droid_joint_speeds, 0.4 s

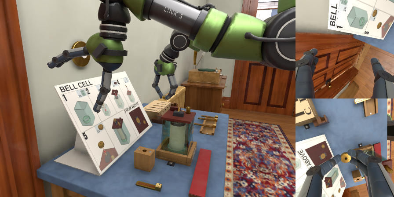R joints -30 16 81 -18 -64 -149, 571 27 184, -6 0 -100, -100 -5 6, 16, tips 0 -16 144, 12 15 146, -12 18 146. L joints 24 8 107 0 -109 0, 570 434 288, 64 29 -71, -65 -29 -70, 126, tips 0 75 145, 12 -74 147, -12 -74 147. Torso joints 816. Base. Camera 153 696 378, 58 -77 -26, -79 -61 1

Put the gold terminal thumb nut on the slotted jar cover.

[0.03, 0.06, -0.13, 0.02, 0.05, -0.02, 1.00, 0.000, 0.000, 0.000, 0.000, 0.000, 0.000, 0.000, 0.000, 0.000, -0.03, 0.06, -0.10, -0.01, 0.03, 0.03, 0.00, 0.000, 0.000, 0.000, 0.000, 0.000, 0.000, 0.000, 0.000, 0.000, 0.000, -0.227, 0.012, 0.000]
